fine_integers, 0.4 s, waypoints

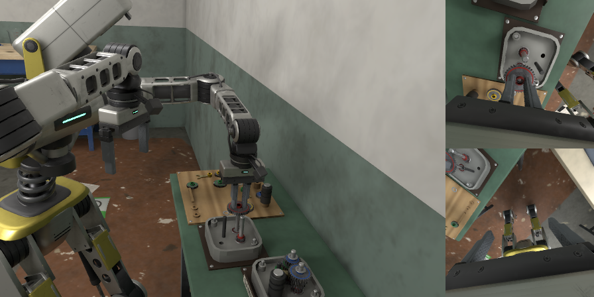R 289 -38 288, 0 0 -100, 0 -100 0, 110. L 489 165 111, 0 0 -100, -82 -57 0, 17. Base. Camera 719 -609 621, -32 86 -40, 93 37 5
28919,-3751,28815,-31406,6,2,11000,48920,16540,11105,27821,-14569,-35,1746,0,0,0

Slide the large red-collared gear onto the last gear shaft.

28909,-3753,28819,-31405,8,2,11000,48874,16501,6948,27821,-14565,-38,23,-2,1,0
